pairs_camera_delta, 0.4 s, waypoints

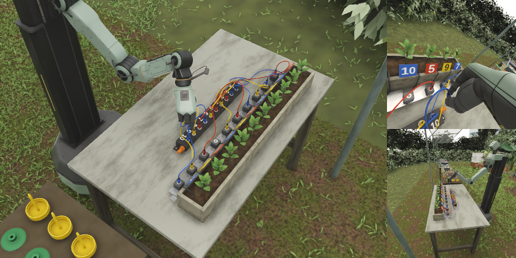R -11 -31 1681, 5 64 77, 4 77 -64, 0, tips 20 44 148, 22 70 150, 8 54 76, -13 51 67. Base. Camera 2270, 0 -63 -77

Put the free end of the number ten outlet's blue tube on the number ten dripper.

position x=+78 y=+12 z=+40 rotation rx=-2.1 ry=+24.5 rz=-0.1 thumb thumb_x=+1 thumb_y=+11 thumb_z=-3 index index_x=+2 index_y=-11 index_z=-3 middle middle_x=+0 middle_y=+0 middle_z=+1 ring ring_x=+0 ring_y=+0 ring_z=+1 | base forward=+0 left=+0 turn_left=+0.0
